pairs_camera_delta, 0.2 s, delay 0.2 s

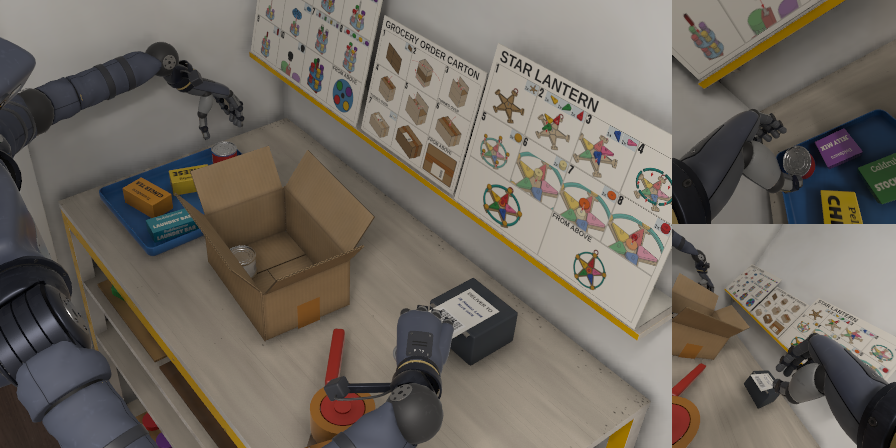R 113 171 1282, 10 21 97, 12 -97 19, 11, tips 15 34 124, 21 60 126, 4 60 125, -13 60 122, -28 62 110. L -261 -222 1990, 11 85 51, -77 40 -50, 71, tips 15 -4 124, 21 -90 125, 4 -90 125, -13 -90 121, -27 -91 108. Base. Camera 1993, 0 -78 -62

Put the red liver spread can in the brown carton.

R: position x=+0 y=+0 z=+0 grip=+1 thumb thumb_x=+0 thumb_y=+0 thumb_z=+0 middle middle_x=+0 middle_y=+0 middle_z=+0 ring ring_x=+0 ring_y=+0 ring_z=+0 little little_x=+0 little_y=+0 little_z=+0 | L: position x=+0 y=+5 z=+4 rotation rx=+0.2 ry=+0.0 rz=+0.1 grip=+1 thumb thumb_x=+0 thumb_y=+0 thumb_z=+0 index index_x=+0 index_y=+0 index_z=+0 middle middle_x=+0 middle_y=+0 middle_z=+0 ring ring_x=+0 ring_y=+0 ring_z=+0 little little_x=-1 little_y=-1 little_z=+0
